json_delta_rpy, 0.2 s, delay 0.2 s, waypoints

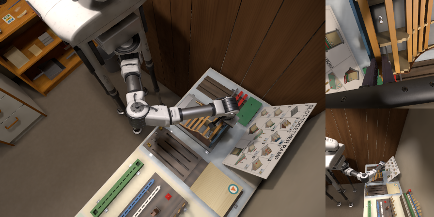R 760 130 127, -1 10 -99, -99 -12 -1, 11. Base. Camera 871 -258 1106, -35 20 -91, 67 74 -9

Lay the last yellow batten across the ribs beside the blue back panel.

{"arm": {"position": {"x": -0.9, "y": 0.6, "z": -10.9}, "rotation": {"roll": -0.1, "pitch": 0.5, "yaw": -0.5}, "grip": 0.07}, "base": {"forward": -0.2, "left": -0.2, "turn_left": 0.0}}
